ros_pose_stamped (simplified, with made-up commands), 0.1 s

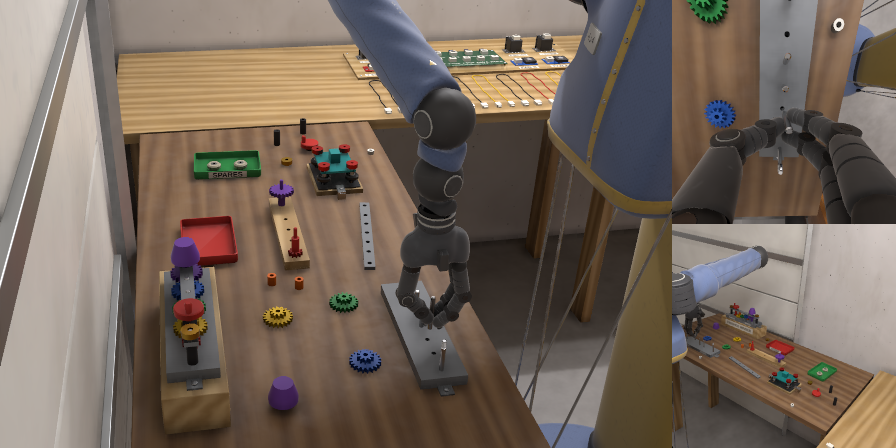R 502 213 83, -5 -4 -100, -100 -1 5, 0, tips 0 -8 177, 15 13 178, -15 8 176. Base. Camera 884 1309 915, -17 -85 -50, -98 18 2
pose: {position: {x: 0.5022, y: 0.2125, z: 0.0830}, orientation: {x: 0.711, y: -0.702, z: -0.005, w: 0.032}}
gripper: {position: 0.0000}
thumb: {thumb_x: 0.0000, thumb_y: -0.0083, thumb_z: 0.1765}
index: {index_x: 0.0152, index_y: 0.0126, index_z: 0.1785}
middle: {middle_x: -0.0152, middle_y: 0.0075, middle_z: 0.1764}
base: {forward: 0.0000, left: 0.0000, turn_left: 0.000}

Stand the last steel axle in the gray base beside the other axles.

pose: {position: {x: 0.5025, y: 0.2126, z: 0.0691}, orientation: {x: 0.712, y: -0.702, z: -0.005, w: 0.031}}
gripper: {position: 0.0005}
thumb: {thumb_x: 0.0000, thumb_y: -0.0022, thumb_z: 0.1736}
index: {index_x: 0.0152, index_y: 0.0047, index_z: 0.1755}
middle: {middle_x: -0.0152, middle_y: 0.0071, middle_z: 0.1759}
